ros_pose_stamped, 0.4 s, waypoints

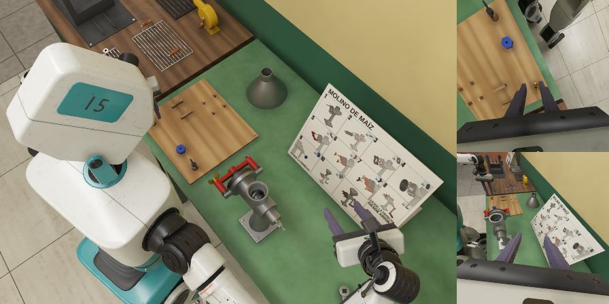R 341 -467 1156, 49 59 -64, 77 -64 0, 60. L 366 268 877, -2 -8 -100, -84 55 -2, 34. Base. Camera -42 -536 2096, 33 36 -88, 62 -78 -9
right_pose: {position: {x: 0.3410, y: -0.4675, z: 1.1564}, orientation: {x: -0.821, y: -0.384, z: -0.382, w: 0.181}}
right_gripper: {position: 0.0600}
left_pose: {position: {x: 0.3665, y: 0.2676, z: 0.8766}, orientation: {x: 0.475, y: -0.879, z: 0.029, w: 0.028}}
left_gripper: {position: 0.0339}
base: {forward: 0.0000, left: 0.0000, turn_left: 0.000}

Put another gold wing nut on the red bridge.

right_pose: {position: {x: 0.3410, y: -0.4676, z: 1.1564}, orientation: {x: -0.821, y: -0.384, z: -0.382, w: 0.181}}
left_pose: {position: {x: 0.3707, y: 0.2845, z: 0.8705}, orientation: {x: 0.455, y: -0.890, z: 0.000, w: 0.003}}
